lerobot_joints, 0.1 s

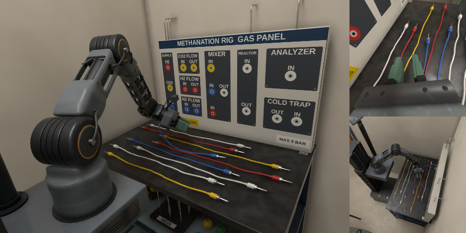R joints -21 49 96 106 -65 137, 571 22 104, 34 -80 -49, -90 -42 7, 22. Torso joints 512. Base. Camera -157 -483 485, 74 57 -35, 58 -81 -10
{"j1.pos": -21.1, "j2.pos": 49.2, "j3.pos": 96.5, "j4.pos": 106.3, "j5.pos": -65.3, "j6.pos": 136.8, "grip.pos": 24, "t1.pos": 512.3, "forward.pos": 0.0, "left.pos": 0.0, "turn_left.pos": 0.0}

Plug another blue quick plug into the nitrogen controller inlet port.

{"j1.pos": -16.9, "j2.pos": 50.9, "j3.pos": 98.1, "j4.pos": 108.1, "j5.pos": -65.4, "j6.pos": 143.4, "grip.pos": 24, "t1.pos": 512.3, "forward.pos": 0.0, "left.pos": 0.0, "turn_left.pos": 0.0}
